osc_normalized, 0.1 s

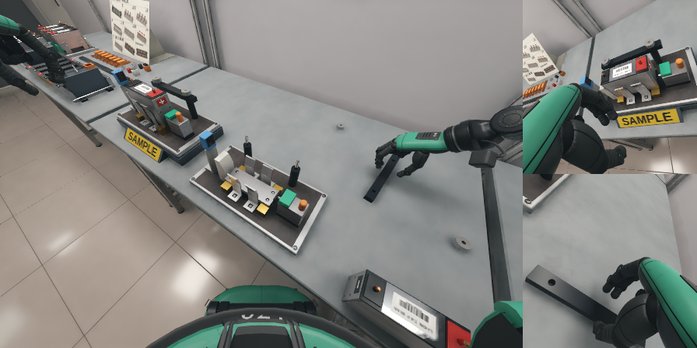R 459 -373 48, 0 -1 -100, 68 73 -1, 40, tips 15 19 124, 24 74 125, 6 74 125, -10 41 66, -21 39 60. L 494 437 274, 0 0 -100, -98 17 0, 36, tips 15 -21 124, 24 -72 125, 7 -72 126, -10 -40 66, -22 -39 59. Base. Head 0 45. Camera 136 0 435, 61 0 -79, 0 -100 0

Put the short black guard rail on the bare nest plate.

[0.000, 0.003, -0.055, 0.007, 0.000, -0.007, 0.16, 0.000, 0.000, 0.000, 0.000, 0.000, 0.000, 0.000, 0.000, 0.000, 0.000, 0.000, 0.000, 0.000, 0.000, 0.000, 0.000, 0.000, 0.000, 0.000, 0.000, 0.000, 0.24, 0.000, 0.000, 0.000, 0.000, 0.000, 0.000, 0.000, 0.000, 0.000, 0.000, 0.000, 0.000, 0.000, 0.000, 0.000, 0.000, 0.000, 0.000, 0.000, 0.000]
